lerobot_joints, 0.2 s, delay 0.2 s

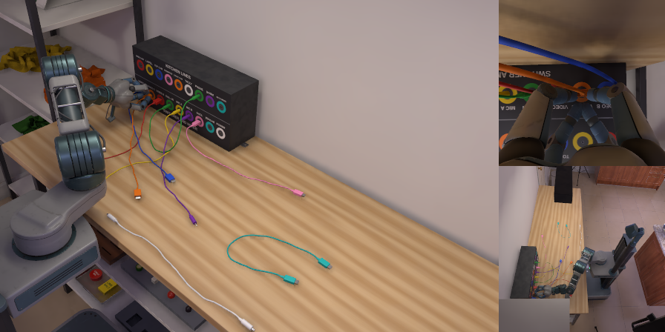R joints -12 -51 55 90 59 -8 4, 714 361 79, 94 -3 -33, 26 68 68, 11, tips 0 -22 156, 24 0 156, 0 9 150, -8 0 150. Torso joints 576. Base. Camera -324 -940 1026, 63 48 -62, 64 -77 5
{"j1.pos": -11.5, "j2.pos": -50.9, "j3.pos": 54.9, "j4.pos": 89.6, "j5.pos": 58.9, "j6.pos": -8.2, "j7.pos": 4.1, "grip.pos": 7, "thumb_x.pos": 0.0, "thumb_y.pos": -21.8, "thumb_z.pos": 156.0, "index_x.pos": 23.6, "index_y.pos": 0.0, "index_z.pos": 156.4, "middle_x.pos": 0.0, "middle_y.pos": 8.5, "middle_z.pos": 150.2, "ring_x.pos": -8.2, "ring_y.pos": 0.0, "ring_z.pos": 150.0, "t1.pos": 575.9, "forward.pos": 0.0, "left.pos": 0.0, "turn_left.pos": 0.0}

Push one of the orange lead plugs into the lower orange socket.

{"j1.pos": -11.5, "j2.pos": -48.8, "j3.pos": 55.9, "j4.pos": 86.8, "j5.pos": 57.3, "j6.pos": -9.2, "j7.pos": 1.7, "grip.pos": 0, "thumb_x.pos": 0.0, "thumb_y.pos": 8.0, "thumb_z.pos": 137.2, "index_x.pos": -20.4, "index_y.pos": 0.0, "index_z.pos": 123.4, "middle_x.pos": 0.0, "middle_y.pos": -18.0, "middle_z.pos": 127.6, "ring_x.pos": 18.3, "ring_y.pos": 0.0, "ring_z.pos": 127.5, "t1.pos": 576.0, "forward.pos": -0.2, "left.pos": 0.0, "turn_left.pos": 0.0}
